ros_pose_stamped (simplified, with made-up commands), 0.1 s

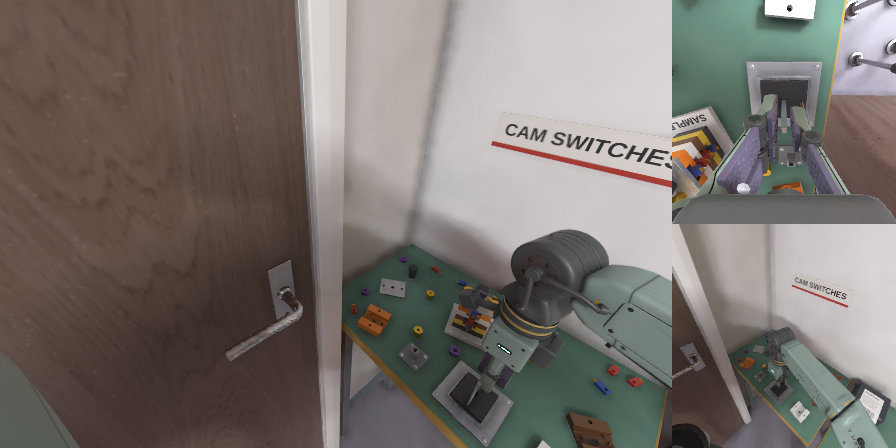R 570 -35 91, 0 0 -100, -95 30 0, 13. Base. Camera 231 48 547, 70 46 -55, 54 -84 0
pose: {position: {x: 0.5695, y: -0.0353, z: 0.0911}, orientation: {x: -0.593, y: 0.805, z: 0.002, w: 0.000}}
gripper: {position: 0.0130}
base: {forward: 0.0000, left: 0.0000, turn_left: 0.000}

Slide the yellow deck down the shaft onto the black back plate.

pose: {position: {x: 0.5695, y: -0.0353, z: 0.1086}, orientation: {x: -0.593, y: 0.805, z: 0.001, w: 0.000}}
base: {forward: -0.0001, left: -0.0002, turn_left: 0.000}
